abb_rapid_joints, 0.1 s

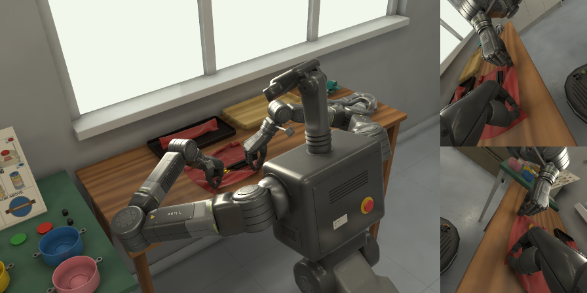R joints 78 43 -62 120 85 -71 -8, 423 -59 28, -2 1 -100, 19 98 1, 0, tips 15 40 124, 16 55 125, 7 45 63, -10 43 56, -22 42 51. L joints 80 53 -64 119 94 -68 -18, 432 114 27, -2 -1 -100, -19 98 -1, 0, tips 15 -40 124, 16 -55 125, 7 -45 63, -10 -42 57, -22 -41 51. Torso joints 145. Base. Camera -550 696 937, 71 -44 -55, -56 -82 -6
T_ROB_R: MoveAbsJ [78.3,43.1,-62.2,120.1,85.4,-70.6,-7.5], vmax, fine, tool0;
T_ROB_R: g_MoveTo 0.0;
T_ROB_R: Set_thumb [15.3,39.9,123.7];
T_ROB_R: Set_index [16.3,55.0,124.7];
T_ROB_R: Set_middle [6.8,45.4,63.1];
T_ROB_R: Set_ring [-9.9,43.1,56.3];
T_ROB_R: Set_little [-22.0,41.8,51.2];
T_ROB_L: MoveAbsJ [80.0,52.5,-63.8,118.7,93.6,-67.8,-17.7], vmax, fine, tool0;
T_ROB_L: g_MoveTo 0.0;
T_ROB_L: Set_thumb [15.2,-40.2,123.9];
T_ROB_L: Set_index [16.5,-54.8,124.9];
T_ROB_L: Set_middle [6.6,-45.3,63.1];
T_ROB_L: Set_ring [-9.8,-42.4,56.6];
T_ROB_L: Set_little [-21.9,-41.4,51.3];
Set_torso [145.4];
Set_base [0.0,0.0,0.0];

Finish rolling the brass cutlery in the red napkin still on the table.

T_ROB_R: MoveAbsJ [79.7,42.6,-60.9,117.9,89.2,-72.2,-8.2], vmax, fine, tool0;
T_ROB_R: Set_thumb [16.3,46.6,121.4];
T_ROB_R: Set_index [17.4,48.1,122.5];
T_ROB_R: Set_middle [6.7,45.3,63.3];
T_ROB_R: Set_ring [-10.0,43.3,55.5];
T_ROB_R: Set_little [-21.7,41.8,51.1];
T_ROB_L: MoveAbsJ [81.8,51.4,-62.9,116.6,96.4,-70.4,-17.5], vmax, fine, tool0;
T_ROB_L: Set_thumb [16.2,-48.7,120.9];
T_ROB_L: Set_index [17.5,-47.2,122.1];
T_ROB_L: Set_middle [6.6,-44.8,63.4];
T_ROB_L: Set_ring [-9.9,-43.0,56.2];
T_ROB_L: Set_little [-21.3,-41.5,52.0];
Set_base [-0.1,-0.1,0.0];
